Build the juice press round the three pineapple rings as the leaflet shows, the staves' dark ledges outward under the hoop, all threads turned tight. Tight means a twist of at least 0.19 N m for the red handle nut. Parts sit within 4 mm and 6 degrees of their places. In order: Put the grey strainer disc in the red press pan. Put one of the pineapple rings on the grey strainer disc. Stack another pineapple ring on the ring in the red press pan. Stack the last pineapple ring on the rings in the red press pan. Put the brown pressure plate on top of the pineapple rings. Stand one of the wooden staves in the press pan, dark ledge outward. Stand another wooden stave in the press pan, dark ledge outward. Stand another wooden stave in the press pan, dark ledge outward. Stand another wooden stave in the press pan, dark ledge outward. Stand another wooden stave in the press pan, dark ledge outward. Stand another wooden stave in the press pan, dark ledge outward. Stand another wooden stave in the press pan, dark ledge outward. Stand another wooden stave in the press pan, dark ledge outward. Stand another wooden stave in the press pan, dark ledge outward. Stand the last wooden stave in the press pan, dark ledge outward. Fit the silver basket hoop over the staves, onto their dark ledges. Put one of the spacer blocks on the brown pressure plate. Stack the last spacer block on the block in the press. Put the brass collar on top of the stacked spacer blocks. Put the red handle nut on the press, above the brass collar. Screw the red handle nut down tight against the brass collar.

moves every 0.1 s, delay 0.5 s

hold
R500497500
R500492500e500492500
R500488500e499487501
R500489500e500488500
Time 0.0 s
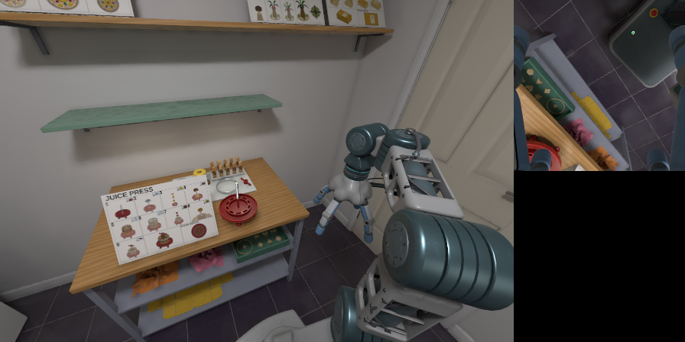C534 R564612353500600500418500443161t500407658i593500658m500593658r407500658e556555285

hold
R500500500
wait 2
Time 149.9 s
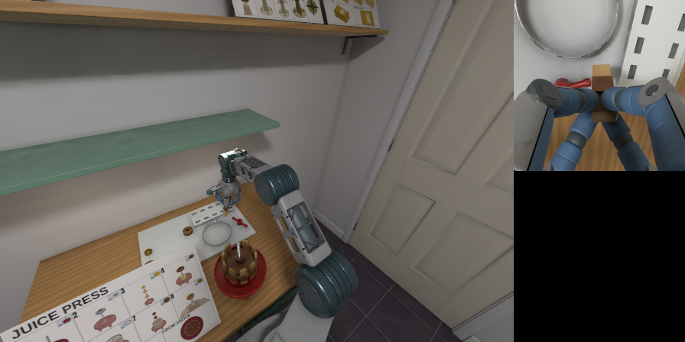C534 R464659412489599510520493598013t500486656i516500656m500517657r484500657e513578350

R511495459492546496500
R511495460492546495500
R511496460493545494500
R511498462494542493500e508493485
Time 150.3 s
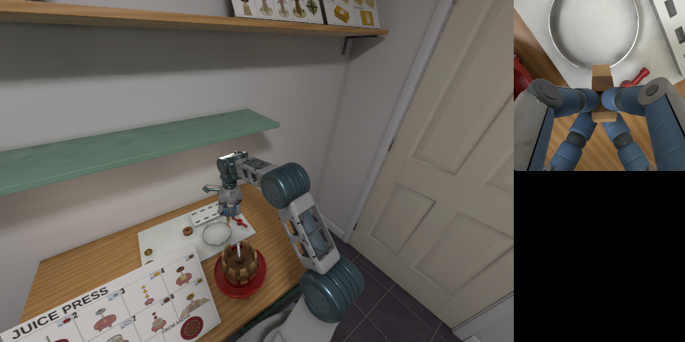C534 R469656395494600502577503563013t500486656i516500656m500517657r484500657e517572341

R510500466495538493500e508496487
R508502474496529495500
R505503483497519496500
R502502491498510498500
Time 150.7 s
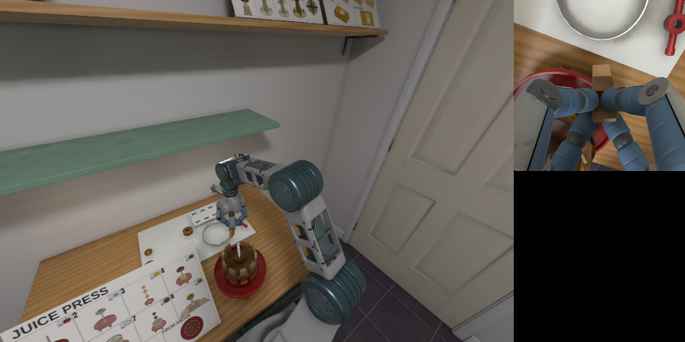C534 R474654377500600494600500500013t500486656i516500656m500517657r484500657e522565332

Rm499480489
Rm499480489
Rm499480489
Rm499481489
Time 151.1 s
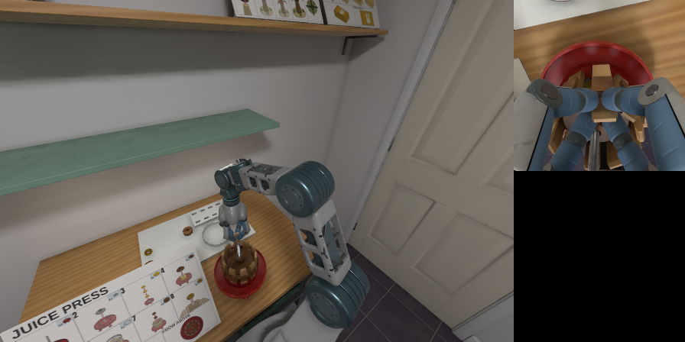C534 R478655365504599488590491457013t500486656i516500656m500517657r484500657e524564328

Rm499481489
R500500501500501499500m499481489
R498502500499503498500m499481489e492493505
R496503499499503498500m498481489
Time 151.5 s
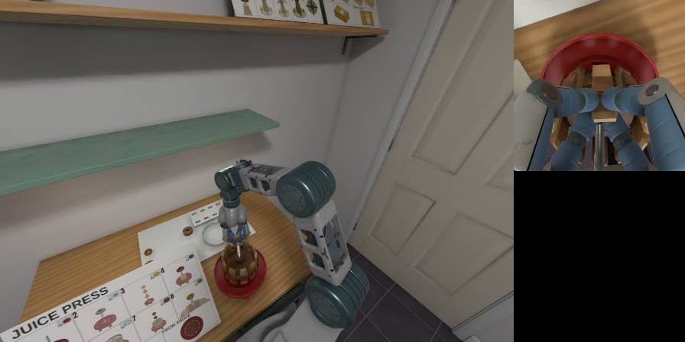C534 R478655364504599487588491454013t500486656i516500656m500517657r484500657e525564328

R496504500i483499491m498481489e492494503
R501503499m498481489
R500502500i483499491m498481489r520499488
R500502500i483499491m498481489r520499488
R500503500i483499491m498481489r520499488
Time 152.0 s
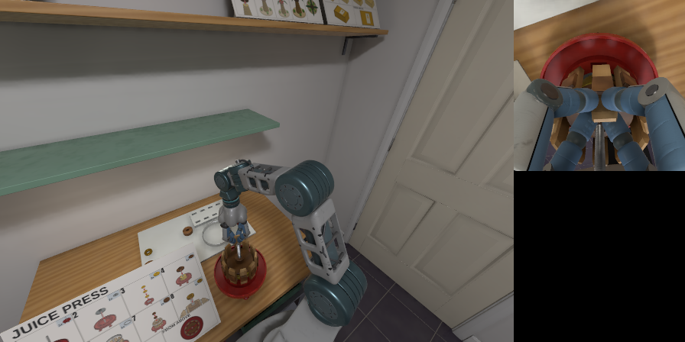C534 R478655365505599486587489452013t500486656i516500656m500517657r484500657e523563329

R500506500m498481489r520499488
R500508500m498481489r520499488
R500508500m498481489r520499488
R500509500m498481489r520499488
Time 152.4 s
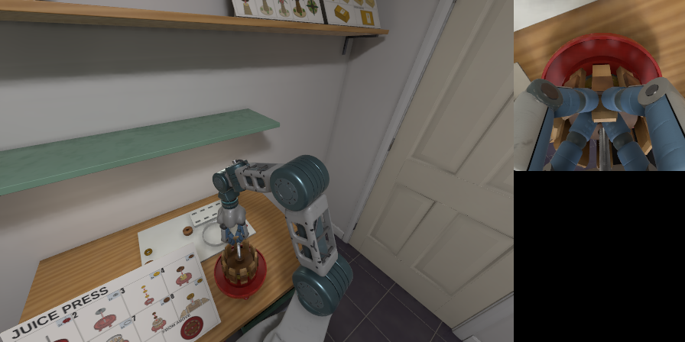C534 R477656364506599486587488452013t500486656i516500656m500517657r484500657e521561329

R500507500m498481489r520499488
R500503500m498481489r520499488
Ri482499490m498481489r520499488
Ri482499490m498481489r520499488
